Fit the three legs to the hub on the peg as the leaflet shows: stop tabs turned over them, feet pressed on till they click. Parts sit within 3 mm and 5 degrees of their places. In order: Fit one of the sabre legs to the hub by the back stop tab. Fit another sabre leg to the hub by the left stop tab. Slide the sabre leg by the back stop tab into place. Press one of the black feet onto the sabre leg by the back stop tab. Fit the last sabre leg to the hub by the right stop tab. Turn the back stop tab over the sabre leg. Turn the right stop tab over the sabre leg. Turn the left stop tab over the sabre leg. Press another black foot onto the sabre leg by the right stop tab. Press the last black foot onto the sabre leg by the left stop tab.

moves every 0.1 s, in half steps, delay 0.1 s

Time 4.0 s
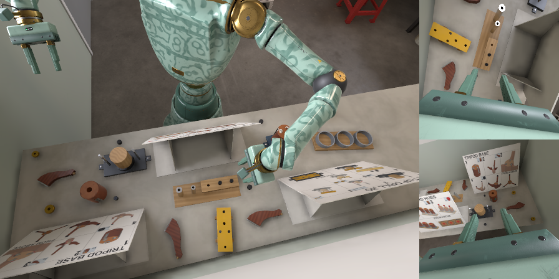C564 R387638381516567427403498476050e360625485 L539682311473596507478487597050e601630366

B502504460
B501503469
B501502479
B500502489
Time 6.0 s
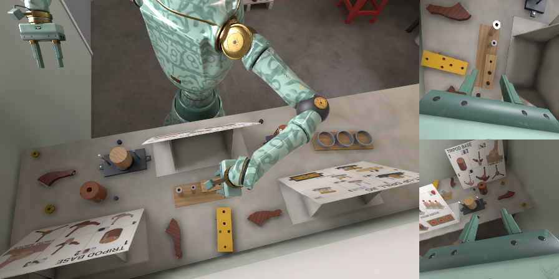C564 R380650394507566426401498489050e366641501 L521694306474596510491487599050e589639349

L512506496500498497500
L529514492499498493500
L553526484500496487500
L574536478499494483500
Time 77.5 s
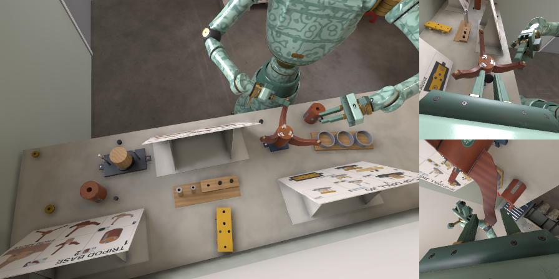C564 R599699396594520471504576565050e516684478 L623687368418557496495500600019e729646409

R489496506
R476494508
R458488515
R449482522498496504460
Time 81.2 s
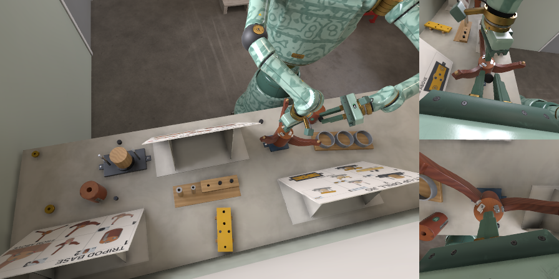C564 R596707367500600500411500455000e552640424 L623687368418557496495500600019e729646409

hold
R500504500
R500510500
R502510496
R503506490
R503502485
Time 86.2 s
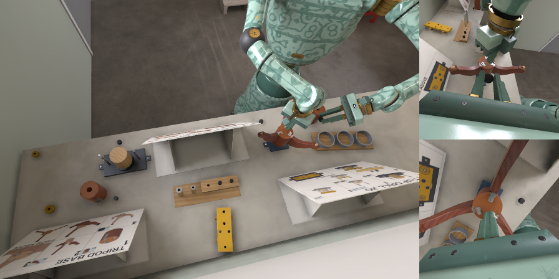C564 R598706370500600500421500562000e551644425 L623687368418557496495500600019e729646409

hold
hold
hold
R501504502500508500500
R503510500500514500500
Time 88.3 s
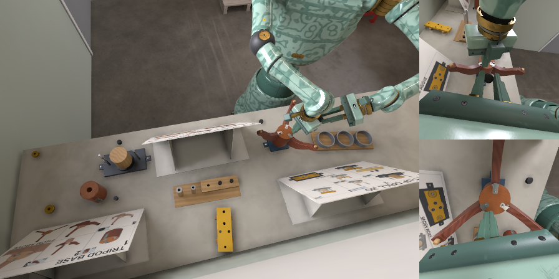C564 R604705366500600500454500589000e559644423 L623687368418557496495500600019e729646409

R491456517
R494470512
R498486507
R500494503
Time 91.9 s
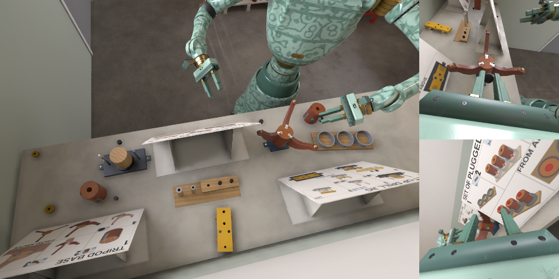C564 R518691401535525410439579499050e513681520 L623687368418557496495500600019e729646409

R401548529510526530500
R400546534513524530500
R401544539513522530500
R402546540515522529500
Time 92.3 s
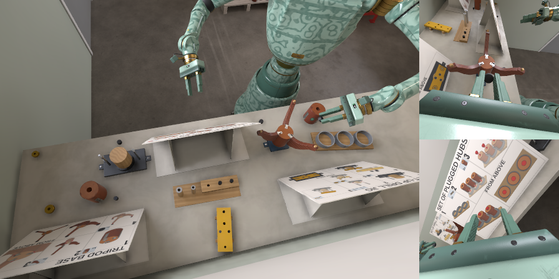C564 R497701408512538408424563517050e511677526 L623687368418557496495500600019e729646409

R401544541516522531500e498488514
R401542546516520531500
R405542553520518530500
R408538558524516532500
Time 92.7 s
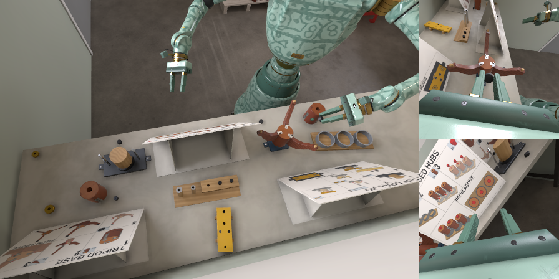C564 R476711417489549413416542535050e511673530 L623687368418557496495500600019e729646409

R409538562526516530500
R409538562526514530500
R415536560525514529500
R431530551521512524500
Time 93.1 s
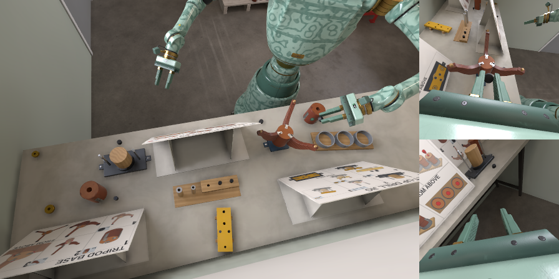C564 R456718430468559426414514548050e509669532 L623687369418557496495500600019e729646409

R451520538516508518500
R474512522509506508500
hold
hold
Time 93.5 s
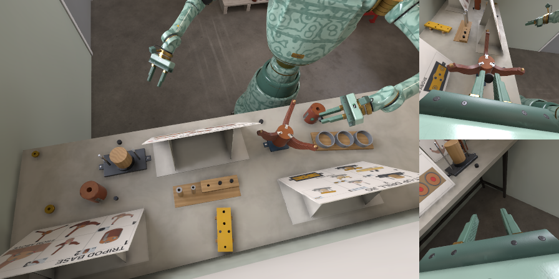C564 R448722437458562433416501554050e509670532 L623687369418557496495500600019e729646409

hold
B500498501
B500493505
B501485511
B502477517
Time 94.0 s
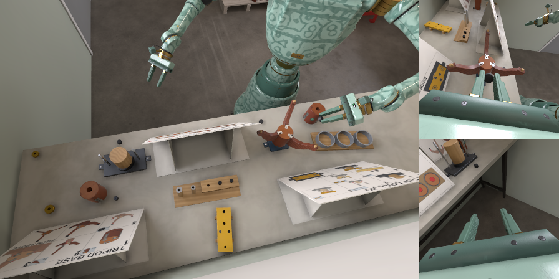C564 R447722436458562433415500553050e508670531 L623687369418557495494500600019e728646410

B502470522
B503464527
B503458531
B503453534
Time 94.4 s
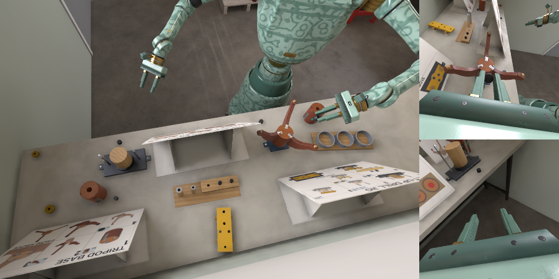C564 R439722426463562431412500548050e493670524 L619687370419557490488500599019e721646418

B504450536
B505447538
B505446540
B505445541
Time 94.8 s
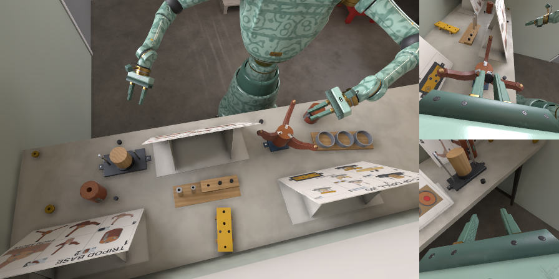C564 R427722407471562427407500538050e470670511 L612687372420557481477500597019e708646431

B505447538
B504449537
B504452535
B504456532
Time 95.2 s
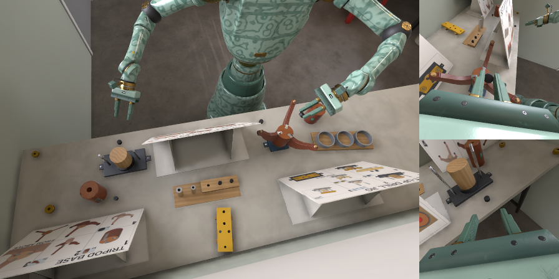C564 R416722386480562424403500526050e447670494 L605687373423557471465500594019e693646444

B503463527
B502468523
B502475518
B501483512
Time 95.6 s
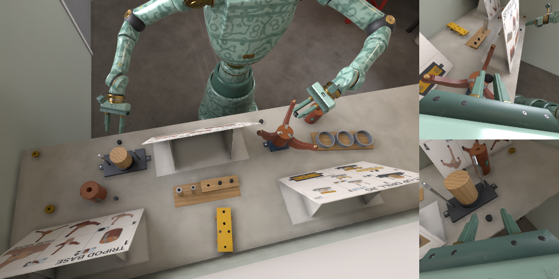C564 R410722369487562423402500517050e431670480 L599687373426557465457500590019e681646452

B500491506
hold
hold
hold
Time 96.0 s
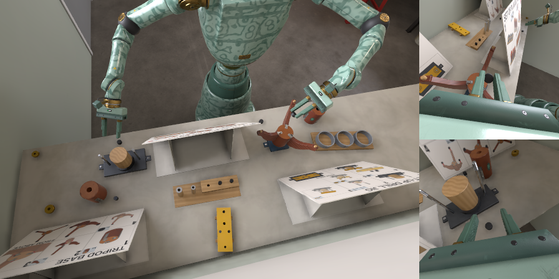C564 R409722365488562422401500515050e427670476 L597687374427557463455500589019e677646453

hold
R503508500
R508516501
R513526500
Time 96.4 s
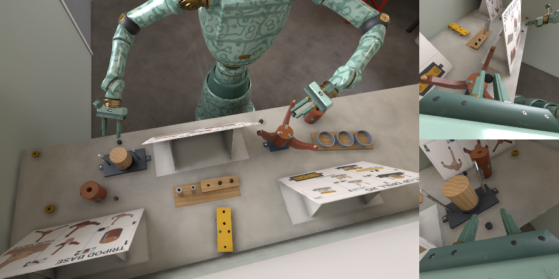C564 R409723365488562422401500515050e427670476 L597687374427557463455500589019e677646453

R514532499500498500500
R512524499
R506514501
hold
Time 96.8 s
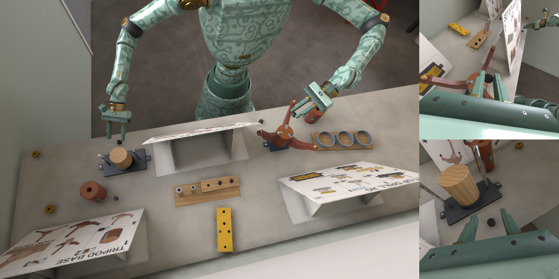C564 R412729365489562422401500514050e429674475 L597687373427557463455500589019e677646453

hold
hold
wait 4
R502500499
hold
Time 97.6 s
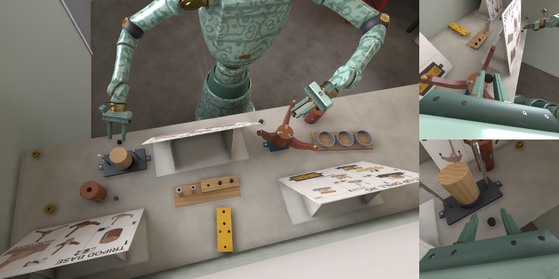C564 R412730365489562422401500514050e430674475 L597687374427557463455500589019e677646453

R500498500
hold
hold
R500506500
R500514500
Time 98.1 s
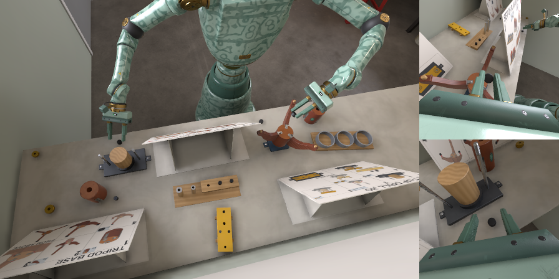C564 R412730364489562422401500514050e430674475 L597687374427557463455500589019e677646453

R498522501
R497528500
R497522500
R498514501
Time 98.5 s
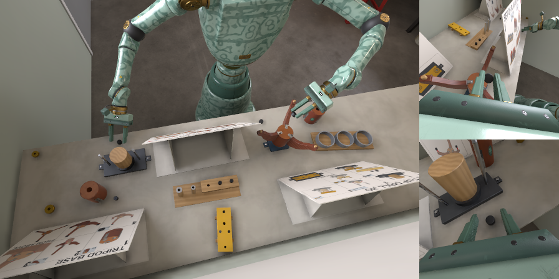C564 R412735364489562422401501514050e431676473 L597687374427557463455500589019e677646453

R501506502501500502500
hold
hold
R498500501500500500460
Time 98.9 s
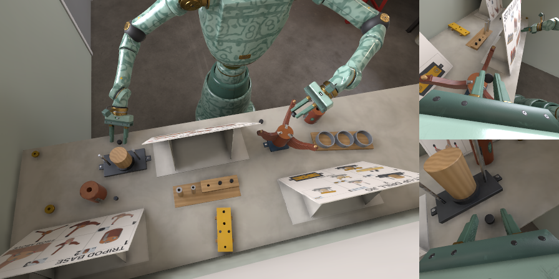C564 R412736364489562423401500514050e431677473 L597687373427557463455500589019e677646453

R498500501500500500460
R500498500500500500460
R501498502500500500479
hold
R500500500
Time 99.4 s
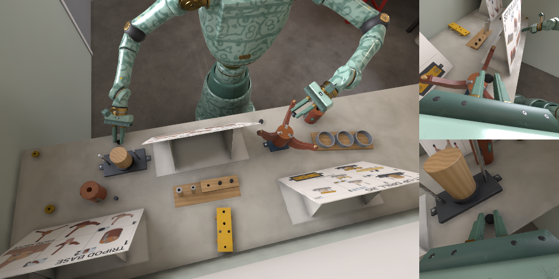C564 R412736364489562423401500514020e431677473 L597687373427557463455500589019e677646453

hold
hold
hold
Le497514502
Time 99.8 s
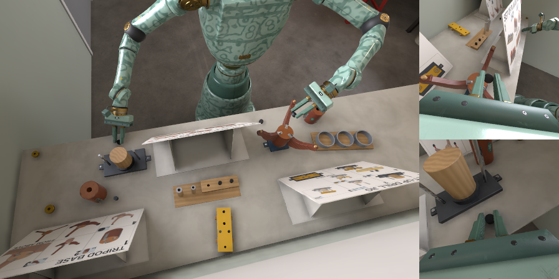C564 R412736364489562423401500514020e431677473 L597687373427557463455500589019e677646453

Le493538508
Le490554510
Le485560509
L498498501e479562509
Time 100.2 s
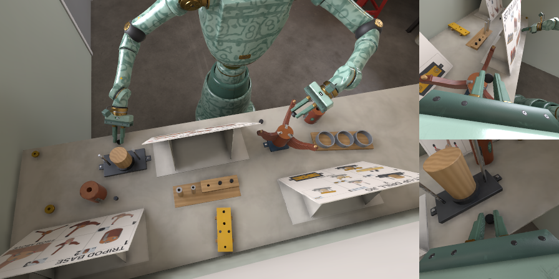C564 R412737364489562423401500514020e431677473 L597687374427558463455500589019e676653455

L500498500e473562508
Le468564507
Le462562507
Le458560505
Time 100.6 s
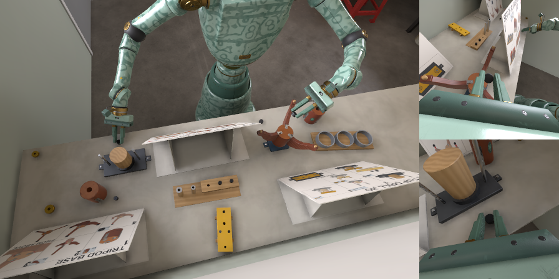C564 R412736364489562423401500514020e431677473 L597687374427557463455500589019e670667457

Le453558501
L500498500e447556500
Le442552497
Le438548495
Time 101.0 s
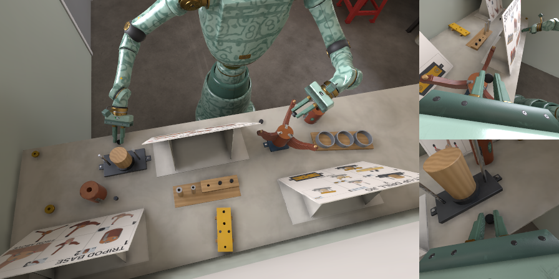C564 R412736364489562423401500514020e431677473 L598687374427557463455500589019e660680458

Le454532495
hold
hold
L500498500
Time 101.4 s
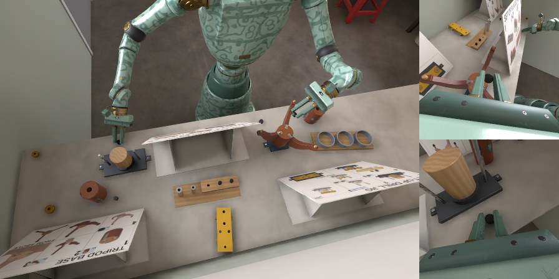C564 R412736364489562423401500514020e431677473 L597687374427558464455500589019e651687457

hold
R500498500 L497500500
R501488502 L489500496502500493500
R501474502 L475498491506500485500
R500456503499500498500 L452496484514500472500
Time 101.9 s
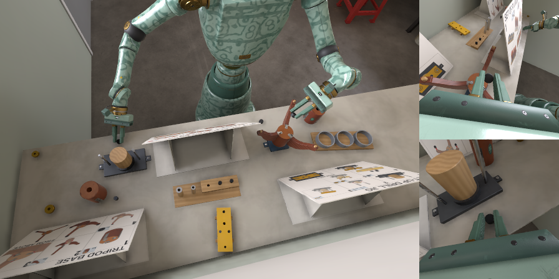C564 R412735364489562423401500514020e431677473 L596687373429561465455500589019e650686456

R501438502 L434494477519500460500
R500426500 L426492473523500454500e478402396
R500426500 L430494475523500454500e470386399
R503442500 L447504480518500461500e461404424
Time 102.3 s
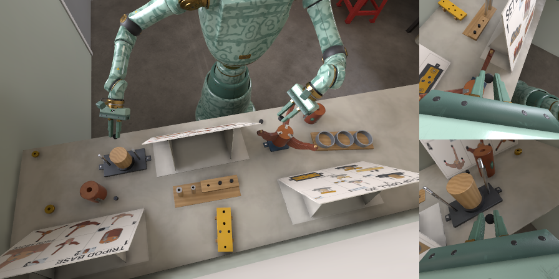C564 R412721365489562422401500514020e428672477 L581686367451584476456500590019e647672438

R502464499 L463512488512500473500e465438454
R500482500 L482516496506500488500e481470479
L494516499e498492497
L500508500
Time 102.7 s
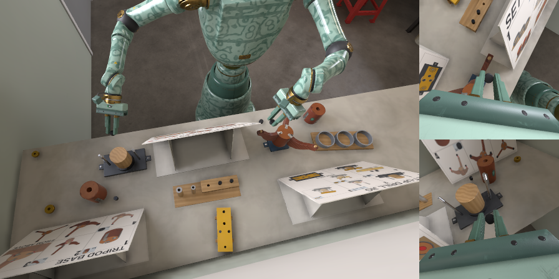C564 R412714364489562422401500514020e426668478 L575689365466592483455501589019e639657426

L501502502500500500500
hold
hold
hold
L495500496
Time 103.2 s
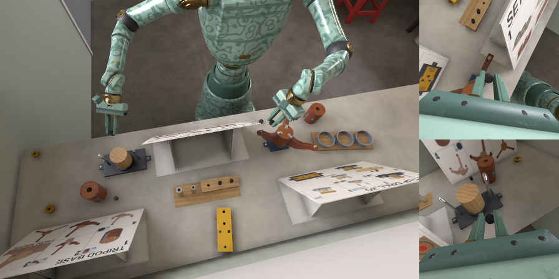C564 R412714364489562422401500514020e426668478 L575690365466592483455501589019e640657427

R500498500 L485502491
L473506485
L466508478
L464510477
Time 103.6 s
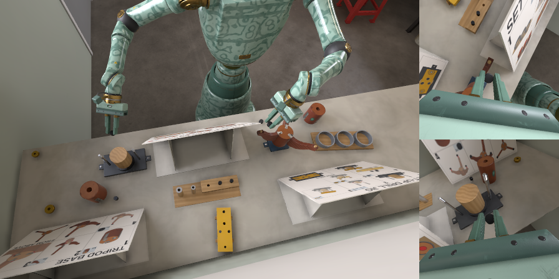C564 R412714364489562422401500514020e426668478 L571691363466592483456500590019e636657425

L467510480
L481508489
L494506495
hold
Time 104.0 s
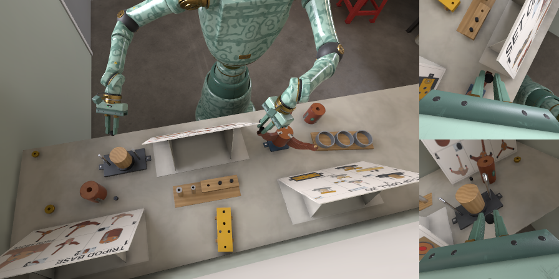C564 R412714364489562422401500514020e426668478 L565693359466593483456500590019e629656423

L498500501
hold
hold
hold
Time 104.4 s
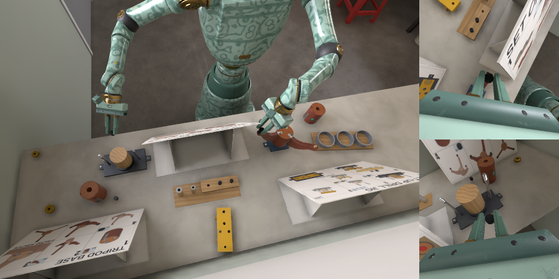C564 R412714364489562422401500514020e426668478 L564694359466592482455501590019e628656423

L501504502
L503508500
L503510500
L498510501
L496510501
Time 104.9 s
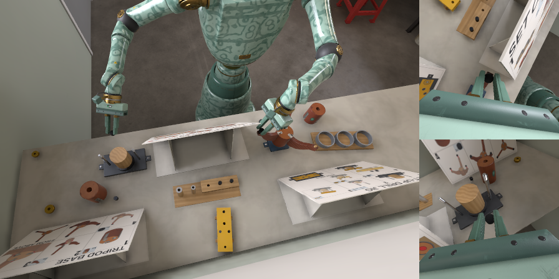C564 R412714364489562422401500514020e426668478 L565695359466592483455500590019e628657423

L497510500
L499512498
L500514500
L501516502
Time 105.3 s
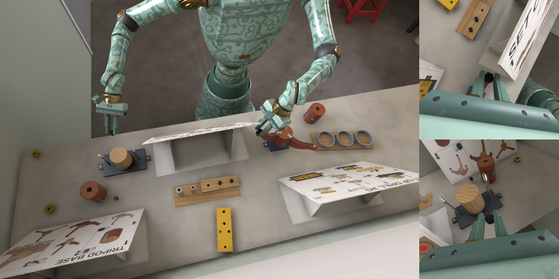C564 R412714364489562422401500514020e426668478 L564697358466592482456501590019e627658423

L501518502
L503518500
L503518500
hold
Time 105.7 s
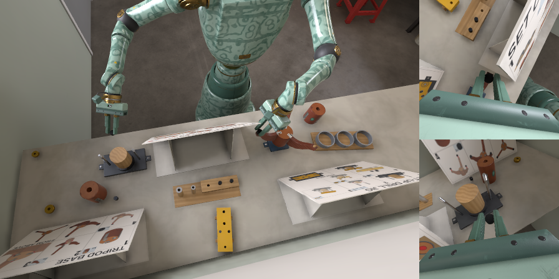C564 R412714365489562422401500514020e426668478 L563697358465592482456501590019e627658423

hold
L507506502
L510494503
L508490501
L507488502
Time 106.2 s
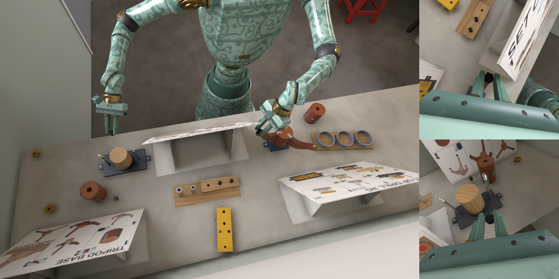C564 R412714364489562422401500514020e426668478 L564696358466592482456501590019e628658423

hold
hold
hold
L498502501
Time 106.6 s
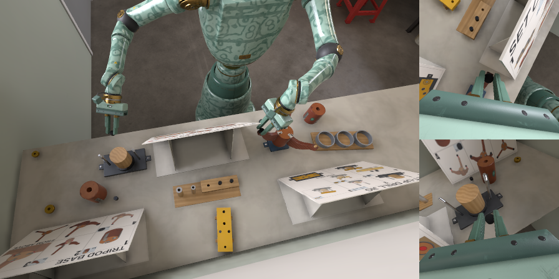C564 R412714364489562422401500514020e426668478 L565695359466592483455500590019e629657423

L497506500500500500531
hold
hold
hold
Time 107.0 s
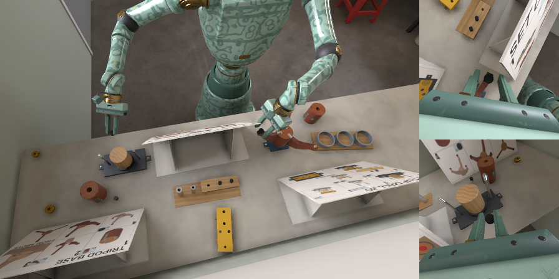C564 R412714364489562422401500514020e426668478 L564696358466592483456500590051e628657423

hold
hold
R512492506500498497500 L501490502
R528482514501496494500 L503478500
R550466525503492490500 L508466497497500502500
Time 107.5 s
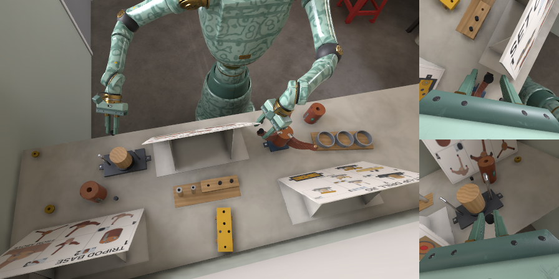C564 R413713365490562422401501514020e426668478 L564695358466592483455500590050e628657423

R569456530503490488500 L517458492495500506500
R586452530505486486500e492478526 L538466481494500515500
R592454525506484485500e491478517 L556482467490500520500
R599460517503484485500e495486506 L567492459488500524500
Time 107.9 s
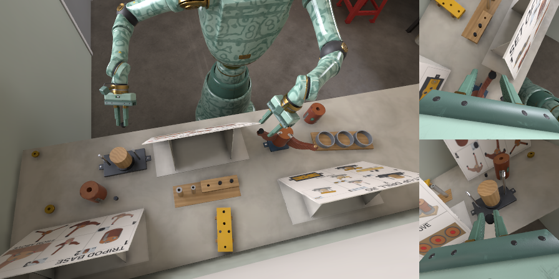C564 R427704371501564423401509507020e425664484 L569688356461590480455501589050e633655423

R604464513503482485500 L573492457488498527500
R605466512503480485500 L571494461487498525500
R606466509502480486500 L563496464487500523500
R605466505501480489500 L545496473491500517500
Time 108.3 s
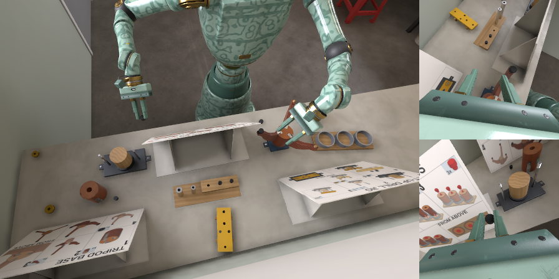C564 R449696374517565426402520495020e424662484 L584686347445578472455500589050e640659428

R604466501501480489500 L525498486495500509500
R603468496501480489500 L511500494
R603468489500478490500e487476434 L504500499
R603468483499478488500e487466424
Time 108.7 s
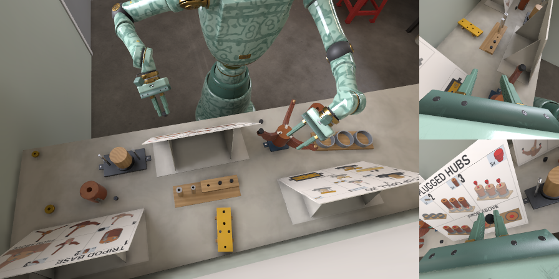C564 R472689374533564431406528481020e422661476 L591686343438572469455500589050e642659429

R602468482500478490500
R590470486498480494500
R577474491496482495500
R569474495498484494500e507476444 L498498501498500501500
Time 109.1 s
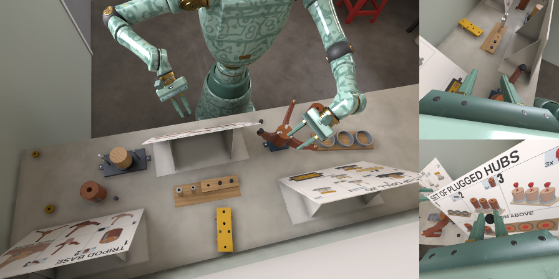C564 R494682370548561437412533466020e420651458 L591686343438572468455500589050e642660429

R569474495498484494500e521518449
R575474495496484495500
R584472501496482495500
R595470508496478495500
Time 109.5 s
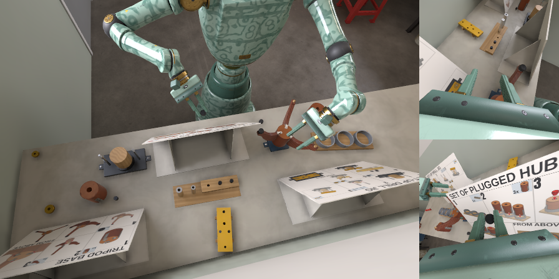C564 R510677368557558442418536455020e424654446 L591686343438572468455501589050e642660429

R601468513495476496500
R602466517496478498500
R600468524496478498500
R599470530493474498500
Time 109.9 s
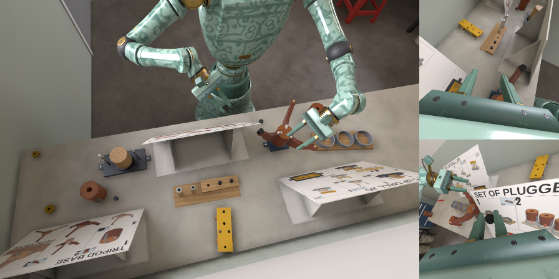C564 R532670370567555451428536441020e436665432 L591686343438572468455501589050e642660429

R597474537492474499500
R594478543491474502500
R592480550491472502500
R590486554490470503500
